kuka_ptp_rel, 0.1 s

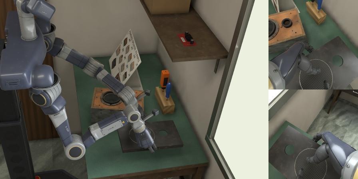R joints 31 27 -38 89 7 -87 100, 563 -226 155, 36 51 -78, 19 -86 -47, 70, tips 15 5 124, 24 90 126, 7 90 125, -10 40 66, -22 39 60. L joints -12 56 -64 58 24 -86 154, 564 -99 150, 35 -50 -79, -20 -87 46, 69, tips 15 -4 124, 24 -88 126, 6 -88 125, -10 -40 66, -21 -39 60. Torso joints 701. Base. Camera 156 -1340 1415, 20 76 -62, 97 -22 6

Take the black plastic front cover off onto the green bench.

R: PTP_REL {A1 0.22, A2 -1.40, A3 -0.30, A4 -2.68, A5 -0.72, A6 3.82, A7 -0.22}
R: GRIP(55.0)
L: PTP_REL {A1 -1.20, A2 -1.06, A3 -0.27, A4 -3.40, A5 -0.57, A6 3.35, A7 0.30}
L: GRIP(54.7)
